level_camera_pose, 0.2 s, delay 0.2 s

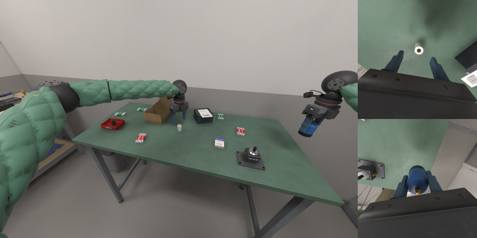R 594 331 444, 0 100 0, 98 0 19, 45. L 1 412 655, 0 100 -1, 82 0 57, 69. Base. Head -9 31. Camera 1403, 0 53 85, 100 0 0
R649583361500600500598500519045 L500603414500600499582500557069 B500500500 E500500

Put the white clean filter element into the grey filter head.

R649583361500600500598500519036 L500609415500600500583500556069
